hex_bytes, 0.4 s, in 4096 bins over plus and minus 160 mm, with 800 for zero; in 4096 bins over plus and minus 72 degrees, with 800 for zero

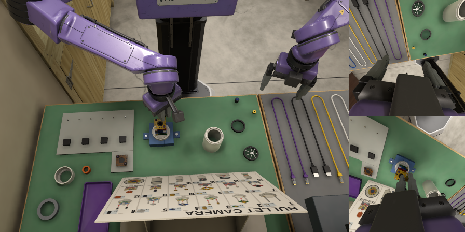R -32 668 355, 0 100 0, 78 0 63, 11. L 314 622 413, 0 100 0, -94 0 33, 94. Base. Camera 796, 0 89 46, 100 0 0

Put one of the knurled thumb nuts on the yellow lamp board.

8077F6868800800800E8D800800800800800800000800800800
